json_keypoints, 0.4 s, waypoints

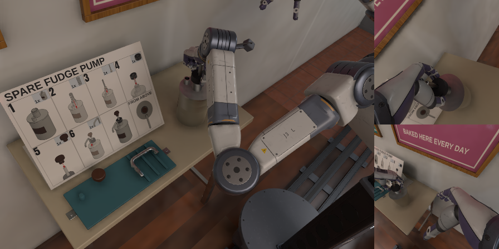R 476 149 356, -33 32 -89, 80 60 -8, 96, tips 15 -12 123, 21 106 124, 4 106 125, -13 107 122, -28 104 102. L 386 446 201, 0 0 -100, -100 5 0, 53, tips 15 -13 124, 24 -81 125, 7 -80 125, -10 -40 66, -22 -39 59. Base. Camera -247 801 796, 57 -31 -76, -34 -93 13
{"right": {"points": [515.7, 110.2, 461.9, 429.4, 114.6, 360.4, 522.0, 183.8, 350.9], "thumb": [15.0, -12.0, 123.1], "index": [21.1, 105.7, 124.2], "middle": [4.0, 106.3, 125.3], "ring": [-12.5, 106.7, 121.6], "little": [-28.1, 104.4, 102.2]}, "left": {"points": [386.3, 446.7, 320.7, 350.1, 448.3, 200.7, 422.5, 444.4, 200.8], "thumb": [15.3, -12.8, 124.3], "index": [24.3, -80.6, 125.5], "middle": [6.7, -80.1, 125.2], "ring": [-9.9, -40.1, 66.0], "little": [-21.6, -39.4, 59.5]}, "base": [0.0, 0.0, 0.000]}

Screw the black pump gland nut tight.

{"right": {"points": [515.8, 110.1, 461.6, 429.6, 114.4, 360.1, 522.1, 183.7, 350.7]}, "left": {"points": [386.6, 447.3, 321.0, 360.8, 420.4, 201.3, 412.3, 472.1, 200.8], "thumb": [15.3, -12.9, 124.3], "index": [24.3, -80.7, 125.5], "middle": [6.7, -80.2, 125.2], "ring": [-9.9, -40.2, 65.5], "little": [-21.4, -39.4, 59.5]}, "base": [0.1, 0.0, 0.000]}
